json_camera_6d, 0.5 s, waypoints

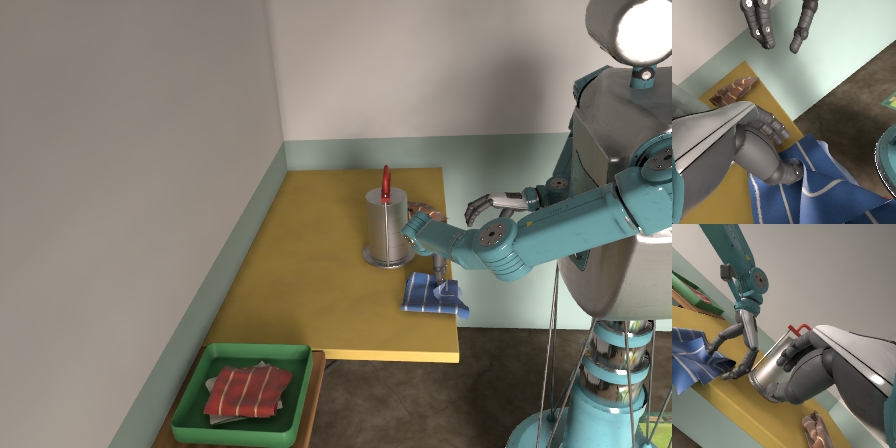R 372 6 1466, -60 69 41, -80 -53 -28, 30, tips 15 25 124, 21 69 125, 4 70 125. L 273 135 1450, 23 88 42, -20 46 -86, 46, tips 15 -16 124, 21 -77 125, 4 -77 125. Base. Camera 865, -8 -87 -48
{"right": {"position": [0.372, 0.006, 1.466], "rotation": [-0.020, 0.494, -0.869, -0.799, -0.531, -0.283], "gripper": 0.030, "thumb": [0.015, 0.025, 0.124], "index": [0.021, 0.069, 0.125], "middle": [0.004, 0.070, 0.125]}, "left": {"position": [0.273, 0.135, 1.450], "rotation": [0.951, -0.115, -0.286, -0.203, 0.462, -0.863], "gripper": 0.046, "thumb": [0.015, -0.016, 0.124], "index": [0.021, -0.077, 0.125], "middle": [0.004, -0.077, 0.125]}, "base": [0.000, 0.000, 0.000]}

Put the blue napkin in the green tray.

{"right": {"position": [0.372, 0.006, 1.467], "rotation": [-0.020, 0.494, -0.869, -0.799, -0.531, -0.283], "gripper": 0.030, "thumb": [0.015, 0.025, 0.124], "index": [0.021, 0.068, 0.125], "middle": [0.004, 0.069, 0.125]}, "left": {"position": [0.300, 0.131, 1.445], "rotation": [0.924, -0.164, -0.345, -0.228, 0.490, -0.842], "gripper": 0.046, "thumb": [0.015, -0.017, 0.124], "index": [0.022, -0.077, 0.126], "middle": [0.004, -0.077, 0.125]}, "base": [0.000, 0.000, 0.000]}
